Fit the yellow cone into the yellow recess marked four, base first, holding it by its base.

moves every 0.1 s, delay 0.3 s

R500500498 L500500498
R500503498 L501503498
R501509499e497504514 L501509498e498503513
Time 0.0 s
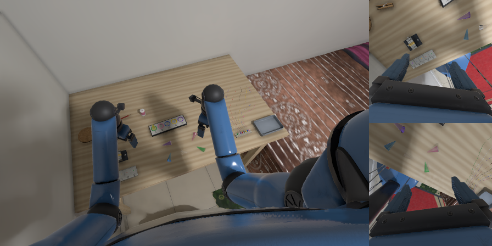C559 R525685356500600501550499586094e544651277 L436681335501600504595501467094e444649254

R501517499e497513514 L500517499e498512513
R500523499e497518513 L500523499e498517512
R500527499e497517512 L500527499e498517511
R500524499e497517512 L501524499e498516511
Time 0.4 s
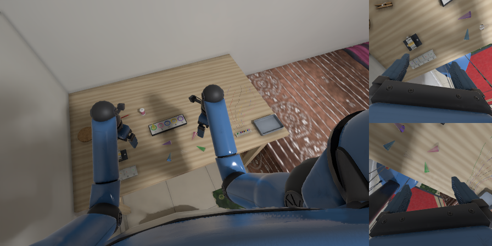C559 R525686356500600501550499587094e544651278 L436681335501600504595501467094e444649254

R501520498e497516513 L501520499e498515512
R501519498e497516513 L500519498e498515512
R500520498e497516513 L500520498e498515512
R500519499e497516513 L501519499e498515513
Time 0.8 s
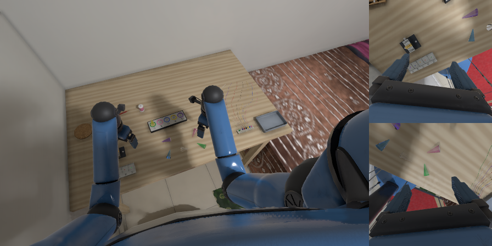C559 R525687356500600501550499587094e544651277 L436682335501600504595501467094e444649254

R500514499e496516515 L501514499e498515514
hold
L500501499
hold
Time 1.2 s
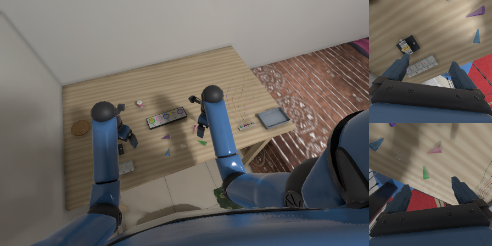C559 R525686356500600501550499587094e544651278 L436681335501600504595501467094e444649254

R501502498
hold
R500501499
R495501501501500501500
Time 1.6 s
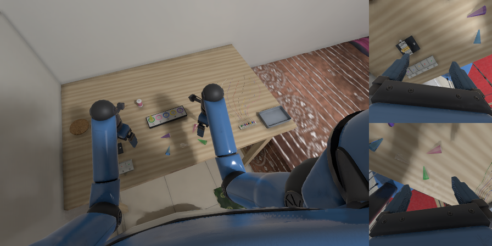C559 R525685356500600501550499587094e544651278 L436681336501600504595501467094e444649255

R488501503502501502494
R478501506503502504500
R467502510504502507489
R459502513505502508500
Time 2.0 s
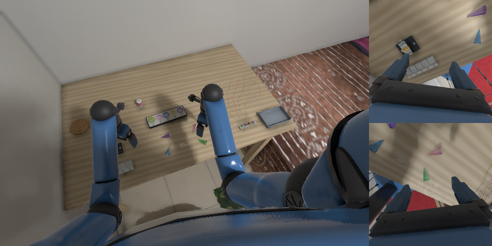C559 R522685357498600503551499586094e544651278 L436681335501600504595501467094e444649255

R455502515506503509495
R453501515507503510500
R452502515507503510494
R452503516507503510500
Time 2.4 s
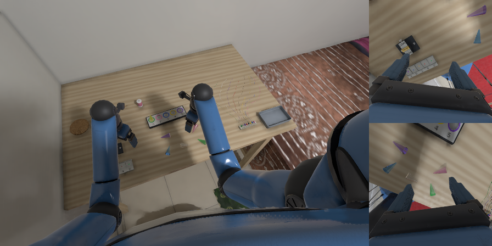C559 R505686363487599510554499584078e540650281 L436681335501600504595501467094e444649255

R453506516506503510494
R454511516507503510500
R457515515507503510496
R463517513506502509500
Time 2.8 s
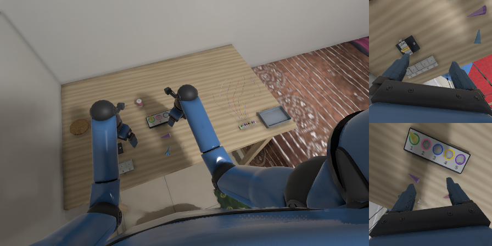C559 R484688371474595519558499581066e535648285 L436681336501600504595501467094e444649255

R469517511505502508500
R479513507504502506500
R489509503503501503500
R495504501
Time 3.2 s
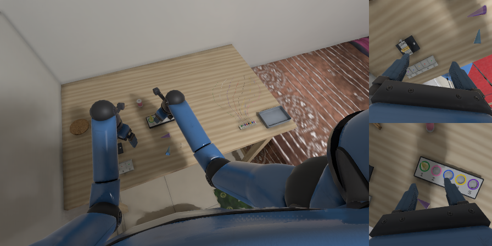C559 R467695377463589528561500579062e530646288 L436681335501600504595501467094e444649255

R499501499501500501497
R501500499501500501497
hold
hold
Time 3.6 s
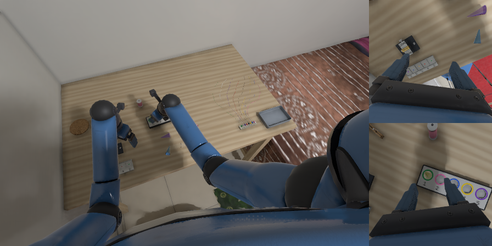C559 R464697379461587531562500579062e529645288 L436681335501600504595501467094e444649255

R500500498
hold
hold
hold
hold
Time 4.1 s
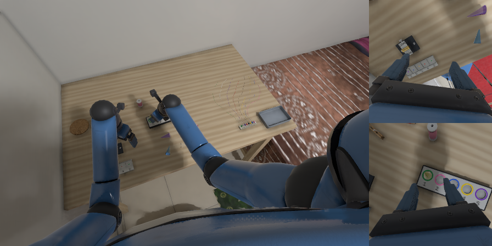C559 R464697379460586531562500579059e529645288 L436681335501600504595501467094e444649255

R501500498
R501500497
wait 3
R496503501500500500497
R491506503500500500487
R485510506
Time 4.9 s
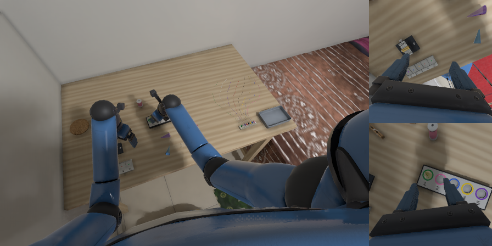C559 R464697378461586531562500579059e530645288 L436681335501600504595501467094e444649255

R482513508500500500484
R485512507
R490510503500500500495
R495509501
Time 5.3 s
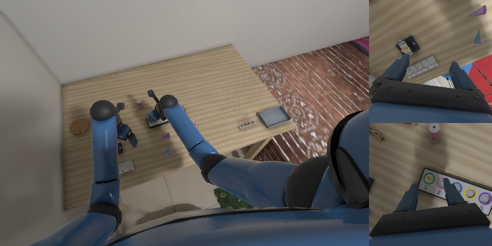C559 R459701381461587531562500579047e525642293 L436681336501600504595501467094e444649255

R497509500 L501500498
R498509500
R498507500
hold
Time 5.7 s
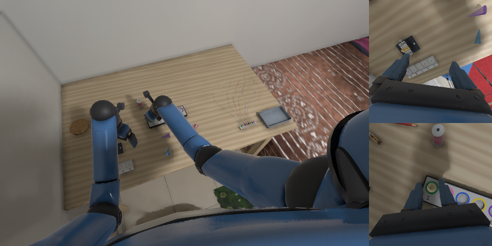C559 R455706383461587531562500579038e522639296 L436681335501600504595501467094e444649255

R501500497
R501499497501500500477
hold
R501499498500500500500
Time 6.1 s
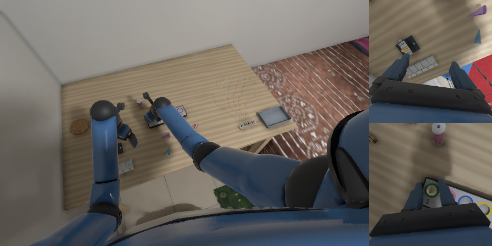C559 R454708384461587531562500579038e521638297 L436681335501600504595501467094e444649254

hold
hold
R501499497
hold
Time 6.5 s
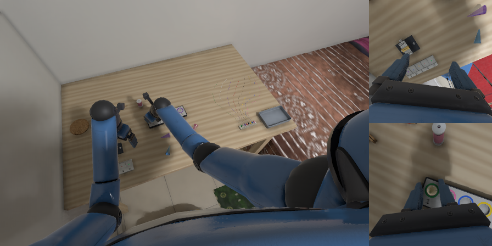C559 R453709384461587531562500579024e521638297 L436681335501600504595501467094e444649255

R501499497500500500493
R501499497500500500504
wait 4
R501495498
R501491498
R502487498500501500500
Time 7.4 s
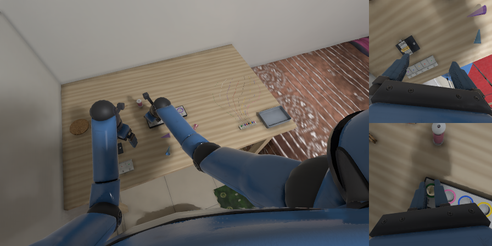C559 R454709384461587531562500579021e521638297 L436681335501600504595501467094e444649255

R504484499500502500500
R514484504500504500500
R526486510500507500500
R536492513500507500500
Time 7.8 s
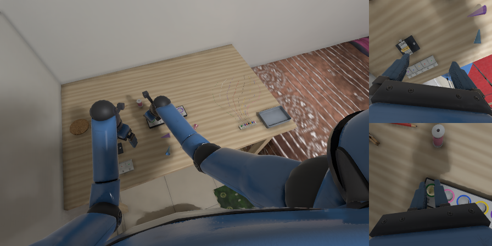C559 R454704384461587531563500578021e522639296 L436681335501600504595501467094e444649255

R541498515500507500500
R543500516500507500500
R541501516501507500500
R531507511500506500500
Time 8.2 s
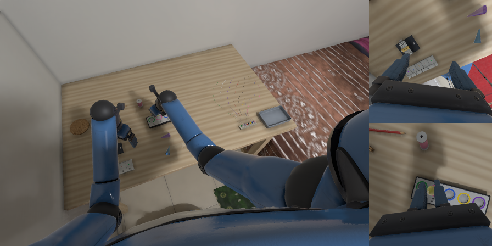C559 R466700389464587535570500572021e528641295 L436681335501600504595501467094e444649255

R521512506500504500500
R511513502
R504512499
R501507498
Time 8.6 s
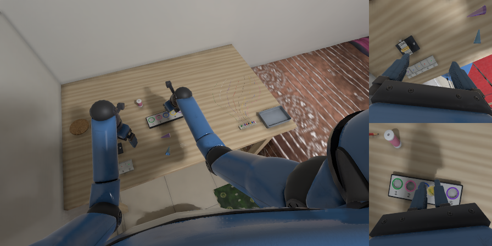C559 R481702396467587538576501565021e532642297 L436681335501600504595501467094e444649255

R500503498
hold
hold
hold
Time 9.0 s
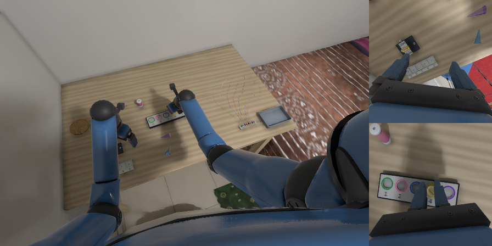C559 R483706397468587538577500564021e533642297 L436681335501600504595501467094e444649255

R501500497503500502500
R501500497505500504500
R501501497506500505500
R501501498506500504500
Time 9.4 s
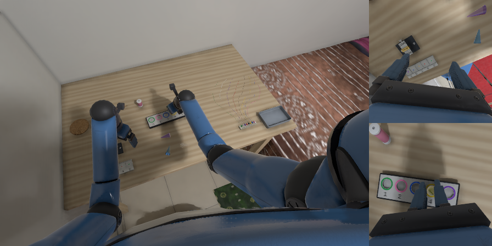C559 R483706397467586540577500564021e533642296 L436681335501600504595501467094e444649254

R501502498
R501504498501500501500
R501505498
R501504498
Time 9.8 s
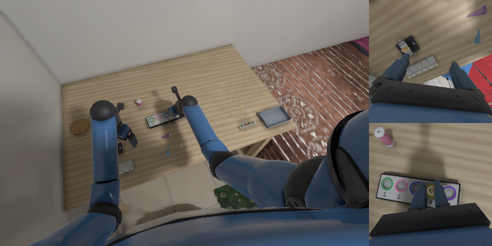C559 R483707397462581546577499564021e535644292 L436681335501600504595501467094e444649255

hold
hold
R500501498500500500517
hold
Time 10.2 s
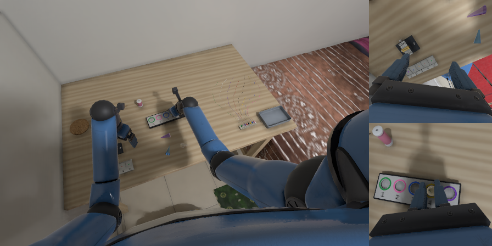C559 R483708397462580546577500564021e535644293 L436681335501600504595501467094e444649255

hold
hold
hold
hold
R502497497
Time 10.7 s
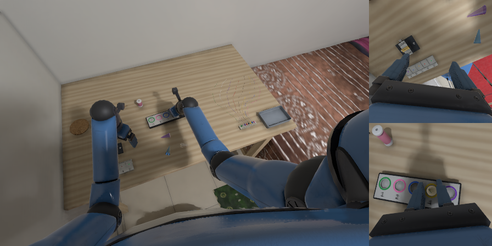C559 R483709396462580546577500564038e535644293 L436681335501600504595501467094e444649255

R503493495
R504488493
R506483492
R508480490500500500513
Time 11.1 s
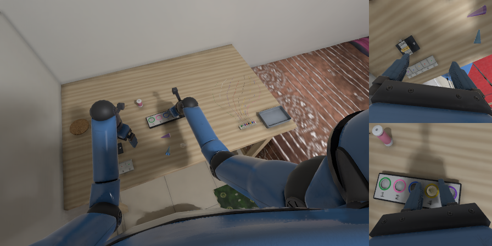C559 R484708396462580546577500564038e535645291 L436681335501600504595501467094e444649255

R510478487
R513474483500500500535
R516469480
R517469479500500500536
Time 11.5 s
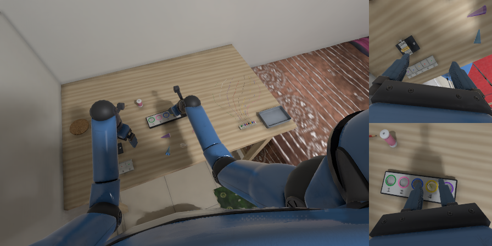C559 R486700393462580546577500564038e538648286 L436681335501600504595501467094e444649255

R515472481
R511478485500500500512
R508486489
R504493494
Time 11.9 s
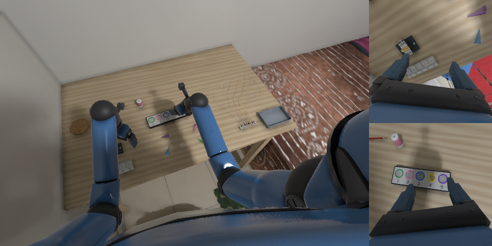C559 R493687385462580546577500564089e542651278 L436681335501600504595501467094e444649255

hold
R501500499
hold
hold
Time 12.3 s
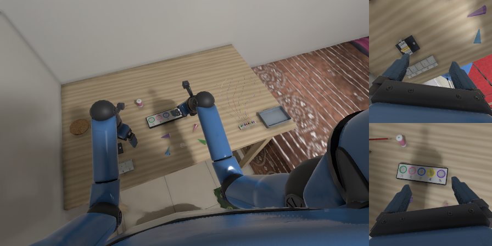C559 R496681381462580546577500564094e543652276 L436681335501600504595501467094e444649255

hold
hold
hold
hold
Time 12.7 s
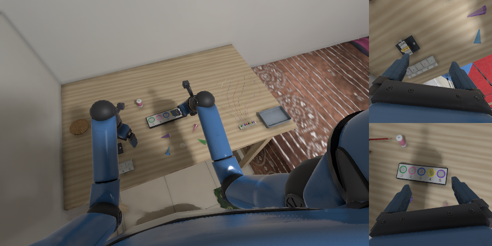C559 R496681381462580546577500564094e543652276 L436681335501600504595501467094e444649255

hold
hold
hold
hold
